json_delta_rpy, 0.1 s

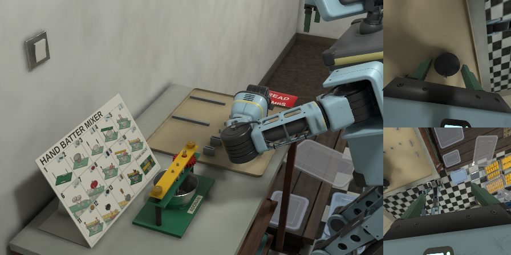R 383 -347 346, 0 0 -100, 0 -100 0, 110. L 394 121 32, -1 0 -100, -89 45 0, 72. Base. Camera -191 1535 1067, 43 -73 -53, -86 -52 1

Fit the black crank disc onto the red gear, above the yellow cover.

{"left": {"position": {"x": 0.2, "y": -0.4, "z": -0.3}, "grip": 0.45}}
